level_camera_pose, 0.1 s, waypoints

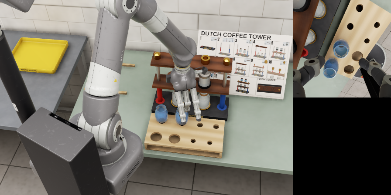R 65 1243 1122, 0 100 0, 21 0 -98, 74, tips 0 -50 176, 30 124 157, 0 47 178, -30 124 157. Base. Camera 1451, -5 74 68, 100 7 0
R516811530500600500521500402074t500500500i500500500m500500500r500500500 B500500500

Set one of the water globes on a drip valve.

R516818531500600500521500402074
